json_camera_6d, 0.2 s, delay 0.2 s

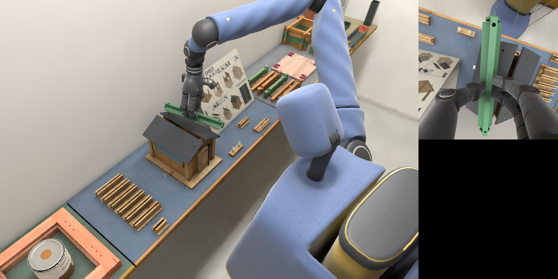R -62 -111 1274, -5 75 66, -44 58 -68, 6, tips 0 -14 176, 15 15 178, -15 14 178. Base. Camera 1066, 2 -71 -70
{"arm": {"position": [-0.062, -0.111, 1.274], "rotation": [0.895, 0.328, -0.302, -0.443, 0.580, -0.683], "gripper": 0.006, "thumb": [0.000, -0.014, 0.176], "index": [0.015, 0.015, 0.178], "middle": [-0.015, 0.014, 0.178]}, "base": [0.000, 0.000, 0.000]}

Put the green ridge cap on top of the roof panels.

{"arm": {"position": [-0.108, -0.092, 1.248], "rotation": [0.795, 0.440, -0.417, -0.603, 0.500, -0.621], "gripper": 0.000, "thumb": [0.000, 0.011, 0.163], "index": [0.015, -0.005, 0.169], "middle": [-0.015, -0.007, 0.168]}, "base": [0.000, 0.000, 0.000]}
